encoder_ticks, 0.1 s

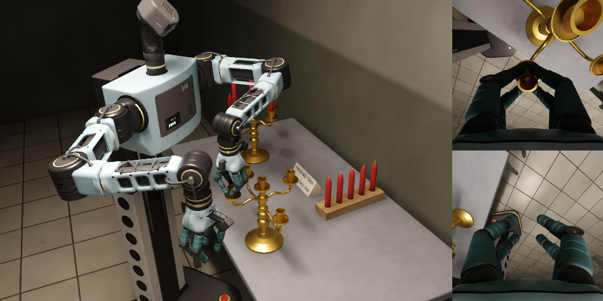R joints 92 72 -84 95 91 -98 120, 473 -399 1089, 0 0 -100, -13 -99 0, 28, tips 19 -22 131, 19 22 131, -19 22 131, -19 -23 131. L joints 94 8 -99 106 92 -81 -87, 338 -55 1006, 0 0 -100, 100 -8 0, 5, tips 19 10 131, 19 -11 131, -19 -11 131, -19 11 131. Torso joints 772. Base. Camera 993 -1059 1828, -48 72 -50, 85 52 -7
3100,2868,1090,3125,3089,935,3414,28,19,-22,131,19,22,131,-19,22,131,-19,-23,131,3123,2140,918,3253,3093,1131,1055,5,19,10,131,19,-11,131,-19,-11,131,-19,11,131,772,0,0,2048

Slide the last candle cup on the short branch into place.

3100,2868,1090,3125,3089,935,3415,28,19,-22,131,19,23,131,-19,22,131,-19,-23,131,3123,2141,917,3256,3093,1131,1051,0,19,4,131,19,-6,131,-19,-6,131,-19,11,130,772,0,0,2048
